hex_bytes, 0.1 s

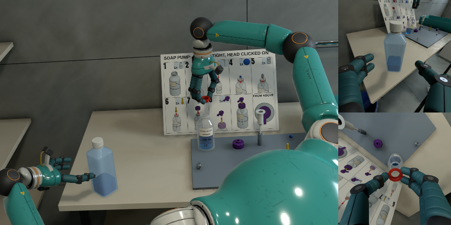R 63 756 1485, 1 100 0, -74 1 -67, 24, tips 0 -21 145, 12 21 146, -12 20 146. L -332 837 1223, 60 37 71, 76 1 -65, 90, tips 0 54 145, 12 -53 147, -12 -53 146. Base. Camera 1768, -4 48 88, 100 7 0

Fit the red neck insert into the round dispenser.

7F17FF846800800800EDF800800800800800800800800800800800800800800800475800800800800800800800800800800800800
